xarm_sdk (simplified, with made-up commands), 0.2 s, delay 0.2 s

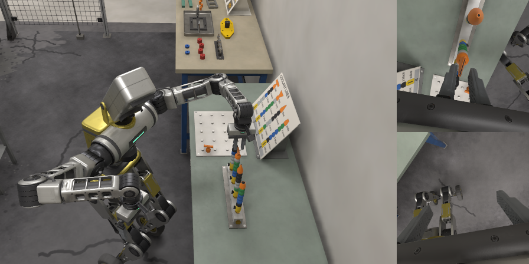R 335 -315 1094, 0 0 -100, 0 -100 0, 110. L 466 235 1054, 0 0 -100, -81 -58 0, 20. Base. Camera 829 -810 2193, -34 63 -70, 86 50 3
right.set_servo_cartesian([334.6, -315.0, 1093.7, -180.0, 0.0, 0.0])
right.set_gripper_position(850)
left.set_servo_cartesian([466.4, 235.3, 1054.3, -179.8, -0.2, -54.4])
left.set_gripper_position(156)
base.move(0.0, 0.0, 0.0)

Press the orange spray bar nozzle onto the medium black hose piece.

right.set_servo_cartesian([334.3, -315.0, 1093.8, -180.0, 0.0, 0.0])
left.set_servo_cartesian([420.8, 266.0, 1051.9, -179.7, -0.3, -40.5])
base.move(-0.2, 0.0, 0.0)
